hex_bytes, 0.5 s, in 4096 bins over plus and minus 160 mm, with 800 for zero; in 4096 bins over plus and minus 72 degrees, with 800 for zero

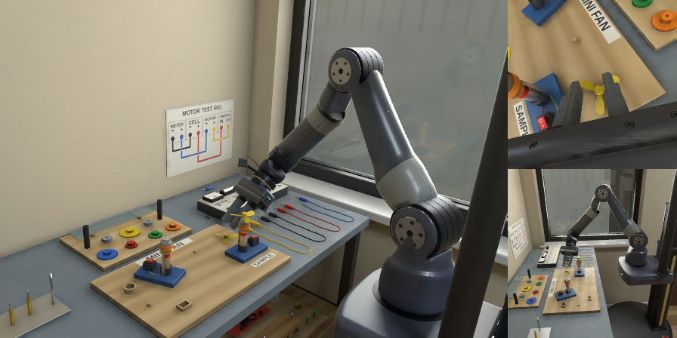R -33 519 1044, -60 67 -44, -59 0 81, 28. Base. Camera 586, 2 33 94, 100 -6 0

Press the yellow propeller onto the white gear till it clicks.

74681C91F80B7FF7F7BE7800800800
